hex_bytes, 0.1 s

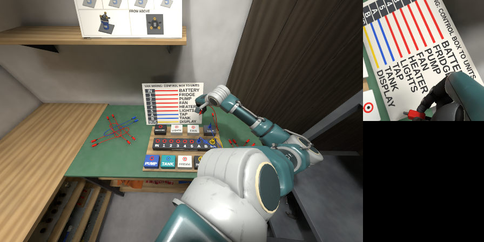R 120 508 518, 17 97 14, -55 -2 83, 0, tips 17 37 124, 17 58 125, 6 45 62, -11 43 56, -22 42 51. Base. Head -54 49. Camera 1521, 0 76 65, 100 0 0

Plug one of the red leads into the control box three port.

8DC7F97E17CA75077FFFF7F37A68347ED85A834800800800800800800800800800800800800800800
